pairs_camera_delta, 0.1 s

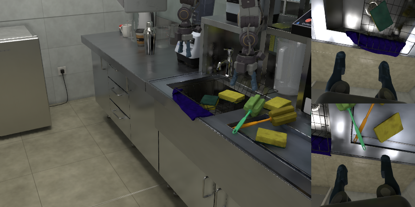R 331 -70 1290, 1 91 41, 78 25 -57, 72. L 134 -237 1594, 1 91 41, 37 37 -85, 72. Base. Camera 658, -1 -91 -41

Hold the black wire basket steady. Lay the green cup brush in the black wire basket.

R: position x=+0 y=+0 z=-1 | L: position x=+0 y=+0 z=+0 | base forward=-2 left=+1 turn_left=+2.3
